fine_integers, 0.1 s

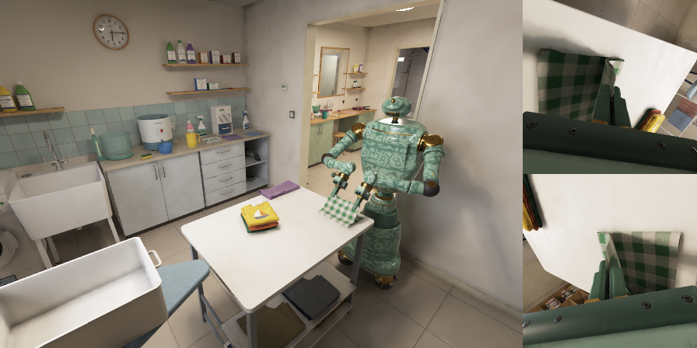R 546 -80 895, 63 0 -78, -78 -1 -63, 3. L 555 82 887, 63 -1 -77, 77 1 63, 3. Base. Camera 1729 707 1637, -56 -73 -40, -79 62 -2
54627,-7968,89458,-18394,18214,-6532,272,55494,8237,88741,18135,18291,6386,297,0,0,0

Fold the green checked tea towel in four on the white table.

53807,-8061,88593,-18308,18135,-6687,130,54717,8228,87871,18009,18168,6528,134,20,-2,-1
